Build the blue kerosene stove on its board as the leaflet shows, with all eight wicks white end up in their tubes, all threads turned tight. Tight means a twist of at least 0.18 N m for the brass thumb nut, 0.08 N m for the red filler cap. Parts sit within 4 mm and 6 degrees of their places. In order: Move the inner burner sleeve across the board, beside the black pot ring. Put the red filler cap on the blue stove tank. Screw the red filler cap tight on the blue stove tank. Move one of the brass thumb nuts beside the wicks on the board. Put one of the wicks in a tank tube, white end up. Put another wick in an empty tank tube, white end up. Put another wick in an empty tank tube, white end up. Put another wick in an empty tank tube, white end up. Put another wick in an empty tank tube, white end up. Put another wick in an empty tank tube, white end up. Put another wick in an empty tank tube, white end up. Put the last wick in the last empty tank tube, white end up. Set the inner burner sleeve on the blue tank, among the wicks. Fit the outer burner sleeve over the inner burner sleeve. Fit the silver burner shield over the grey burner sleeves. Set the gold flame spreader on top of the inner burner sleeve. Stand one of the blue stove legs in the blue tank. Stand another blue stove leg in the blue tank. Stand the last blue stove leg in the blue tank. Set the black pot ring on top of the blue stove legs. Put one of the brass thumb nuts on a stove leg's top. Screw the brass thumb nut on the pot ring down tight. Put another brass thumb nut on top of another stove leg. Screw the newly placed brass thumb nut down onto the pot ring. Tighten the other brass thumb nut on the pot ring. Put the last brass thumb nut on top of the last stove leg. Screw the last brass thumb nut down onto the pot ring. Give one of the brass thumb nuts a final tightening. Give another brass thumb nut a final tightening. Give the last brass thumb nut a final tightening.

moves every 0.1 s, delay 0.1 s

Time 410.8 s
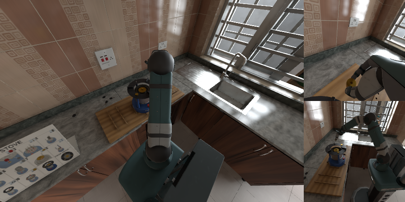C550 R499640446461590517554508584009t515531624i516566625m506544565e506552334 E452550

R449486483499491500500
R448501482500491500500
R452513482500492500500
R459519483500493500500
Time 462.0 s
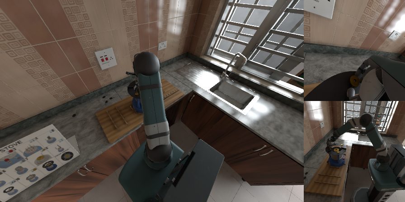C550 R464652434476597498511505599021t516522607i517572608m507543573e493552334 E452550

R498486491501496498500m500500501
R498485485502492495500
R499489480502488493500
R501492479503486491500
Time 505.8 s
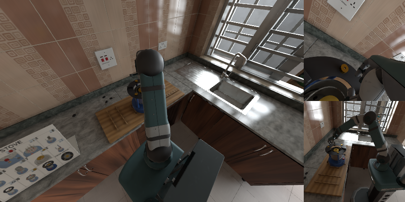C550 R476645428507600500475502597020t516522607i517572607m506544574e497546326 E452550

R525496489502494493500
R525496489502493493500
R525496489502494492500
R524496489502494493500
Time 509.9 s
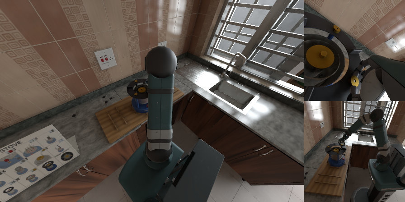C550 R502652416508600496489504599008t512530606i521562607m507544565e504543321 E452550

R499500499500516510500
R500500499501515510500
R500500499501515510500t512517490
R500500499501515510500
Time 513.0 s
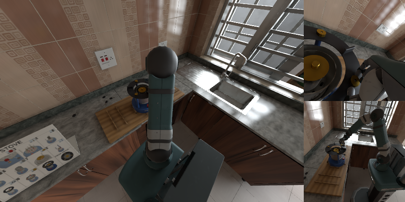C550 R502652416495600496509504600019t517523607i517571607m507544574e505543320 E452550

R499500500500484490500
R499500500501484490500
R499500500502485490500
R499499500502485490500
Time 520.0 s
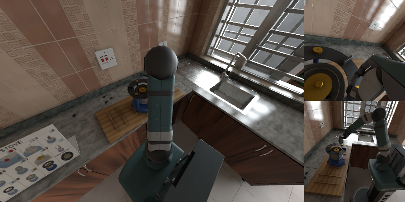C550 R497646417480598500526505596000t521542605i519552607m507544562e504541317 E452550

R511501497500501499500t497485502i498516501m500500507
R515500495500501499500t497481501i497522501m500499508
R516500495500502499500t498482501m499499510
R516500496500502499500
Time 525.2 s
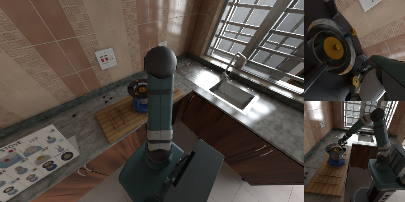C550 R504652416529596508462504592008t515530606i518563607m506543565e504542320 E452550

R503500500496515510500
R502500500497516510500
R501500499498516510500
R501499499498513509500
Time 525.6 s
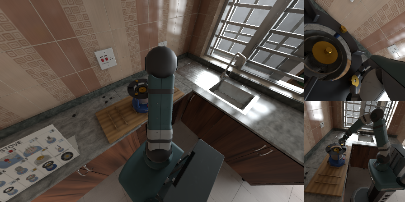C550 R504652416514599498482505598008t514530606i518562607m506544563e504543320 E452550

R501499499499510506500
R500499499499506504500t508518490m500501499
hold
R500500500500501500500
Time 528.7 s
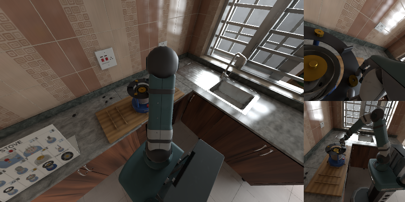C550 R503652415491600496515505599023t516520606i516574608m506543574e505543320 E452550

R506485500500501500500t500497500
R512477500501501499500
R517470501501501498500
R522465501501501498500
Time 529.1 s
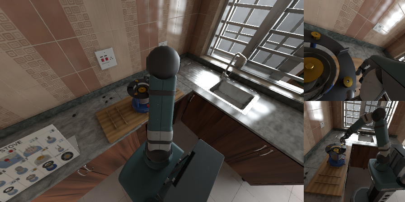C550 R506647415492600497516504599028t516517607i516577608m506544574e506541317 E452550

R525462502502502498500
R525464502502502497500
R522470501501501497500
R517478501
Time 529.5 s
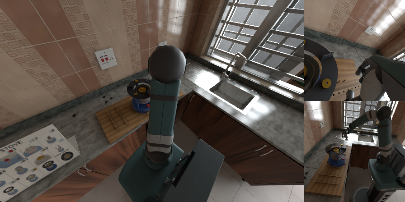C550 R515632416495600500518501598028t516517606i516577608m506544574e507538310 E452550

R511485501
R507492500501500499500
hold
R501500500500500500500
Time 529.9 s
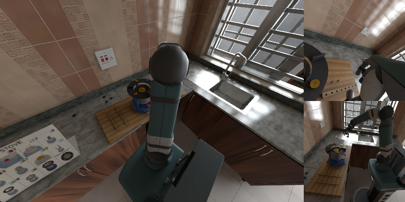C550 R520624416497600501518500598028t516517606i516577608m506544574e508537307 E452550

hold
R500500500
hold
hold
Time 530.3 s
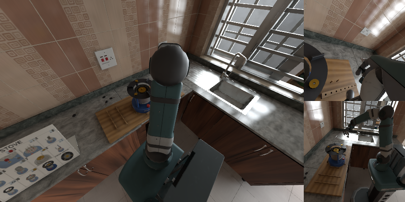C550 R521624416497600501519500598028t516517606i516577608m506544574e508537307 E452550

hold
hold
hold
hold
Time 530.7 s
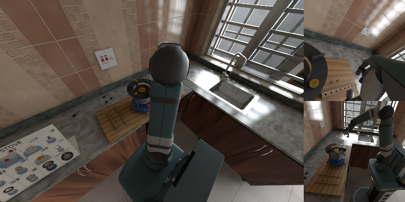C550 R521624416498600501519500598028t516517606i516577608m506544574e508537307 E452550

hold
hold
hold
hold
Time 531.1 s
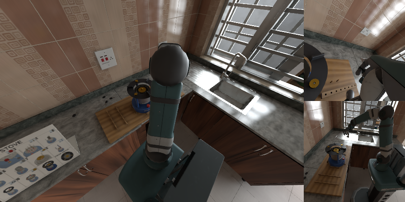C550 R521624416498600501519500598028t516517606i516577608m506544574e508537307 E452550

done
